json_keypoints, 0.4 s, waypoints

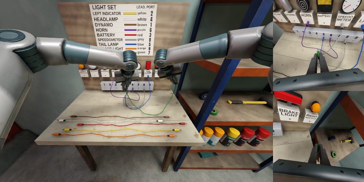R 723 -279 176, 43 -58 -69, -43 -81 41, 10. L 699 76 143, 54 18 -82, 31 -95 -1, 11. Base. Camera 146 -1 448, 86 -1 -51, -1 -100 0
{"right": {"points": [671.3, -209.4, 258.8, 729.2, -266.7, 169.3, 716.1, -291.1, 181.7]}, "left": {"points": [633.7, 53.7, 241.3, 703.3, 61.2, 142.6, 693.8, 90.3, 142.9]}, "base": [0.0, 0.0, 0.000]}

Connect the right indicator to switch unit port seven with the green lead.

{"right": {"points": [702.0, -221.3, 268.3, 768.1, -269.8, 180.0, 765.9, -287.2, 190.3]}, "left": {"points": [659.2, -15.0, 206.8, 727.8, -25.4, 108.3, 727.8, -5.0, 108.3]}, "base": [0.0, 0.1, 0.000]}
